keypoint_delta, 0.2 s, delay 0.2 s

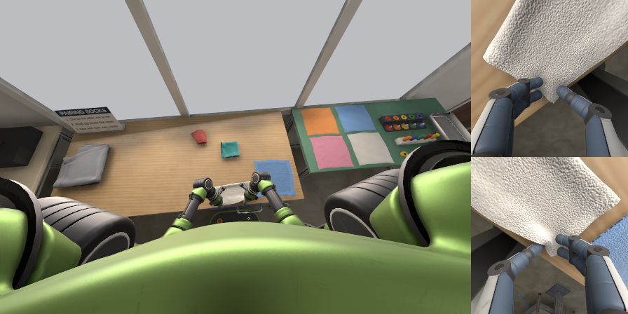R 86 997 167, 0 100 -2, 63 1 78, 21, tips 0 -20 145, 12 18 146, -12 19 146. L -109 998 140, 0 100 -2, 75 -1 -66, 21, tips 0 20 145, 12 -18 146, -12 -18 146. Base. Head -5 66. Camera 1821, 0 91 41, 100 0 0

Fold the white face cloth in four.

R501489495480499484516500518t500490500i500517500m500513500 L487480504520499484481499518t500509500i500483500m500484500 B500500500 E500500
